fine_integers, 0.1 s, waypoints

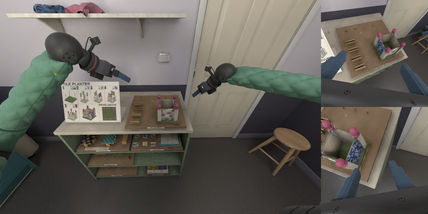R 704 -370 254, 54 20 -82, 34 -94 0, 59. L 676 75 411, 53 -53 -66, -69 -72 2, 110. Base. Camera 147 -20 619, 78 -15 -61, -19 -98 0
70364,-37014,25394,-28556,-5052,-9017,5948,67617,7535,41107,24198,-9616,10760,11000,0,0,0

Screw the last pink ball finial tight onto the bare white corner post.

done
